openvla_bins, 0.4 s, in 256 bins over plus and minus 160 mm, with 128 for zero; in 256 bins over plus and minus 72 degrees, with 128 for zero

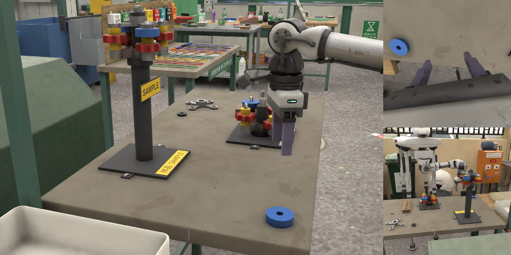R 193 32 862, 1 95 32, -4 -32 95, 72. Base. Camera 1265, 0 -94 -33

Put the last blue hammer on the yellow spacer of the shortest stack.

115 168 66 128 119 125 166 128 128 128
